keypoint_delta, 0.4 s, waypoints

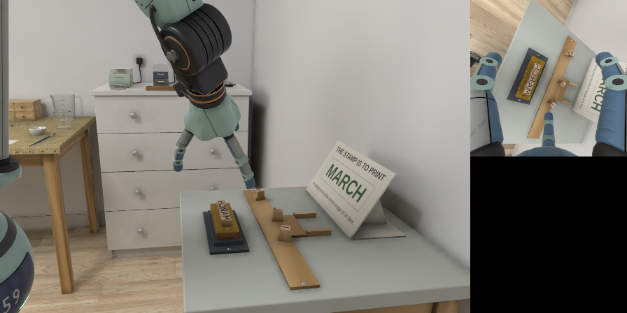R -24 193 655, 12 82 56, 97 -21 10, 142, tips 0 -82 147, 71 41 146, -71 41 147. Base. Camera 351, 1 28 96, 100 -2 0

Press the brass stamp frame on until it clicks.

R488486478508470551505451535t500500500i501501500m499500500 B499500500
